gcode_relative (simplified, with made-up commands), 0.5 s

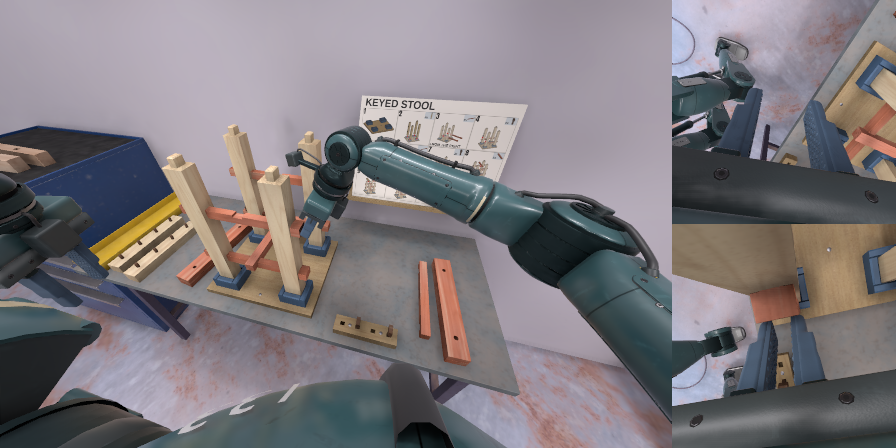R 452 176 301, 0 41 -91, 100 0 0, 14. L 201 430 351, -1 0 -100, 97 24 -1, 37. Base. Head 15 41. Camera 111 22 632, 73 20 -65, 26 -97 0

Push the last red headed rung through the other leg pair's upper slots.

T1 G91 G1 X-0.2 Y-15.3 Z0.0
